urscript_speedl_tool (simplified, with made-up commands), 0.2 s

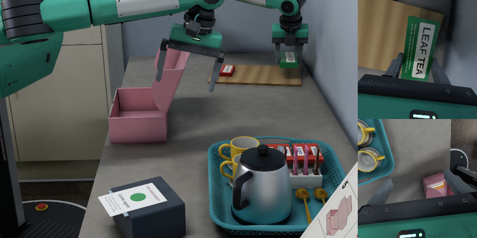R 1 447 1222, -24 97 0, -97 -24 1, 110. L 337 589 1784, 3 97 26, 99 0 -13, 57. Base. Camera 1460, -1 41 91, 100 3 0

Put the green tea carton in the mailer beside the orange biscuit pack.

right: speedl(in_tool([0.000, 0.000, 0.000, 0.00, 0.00, 0.00]), a=5)
right: rq_move(0)
left: speedl(in_tool([0.004, -0.002, -0.063, 0.00, 0.00, 0.00]), a=5)
left: rq_move(131)
set_base([0.000, 0.000, 0.00])
